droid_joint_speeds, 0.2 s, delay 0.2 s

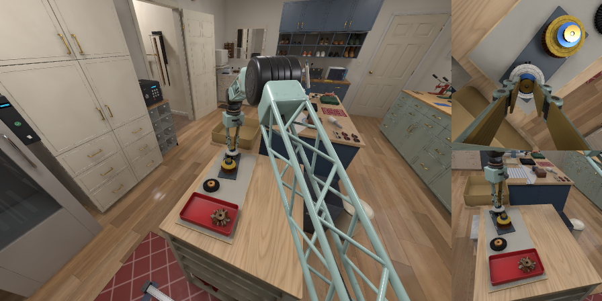R joints -31 56 60 0 64 169, 888 524 127, 0 0 -100, -67 74 0, 31. Torso joints 154. Camera 61 243 719, 75 30 -59, 37 -93 0

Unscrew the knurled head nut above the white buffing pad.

[0.00, 0.00, 0.00, 0.00, 0.00, -1.13, 0.89, 0.000]
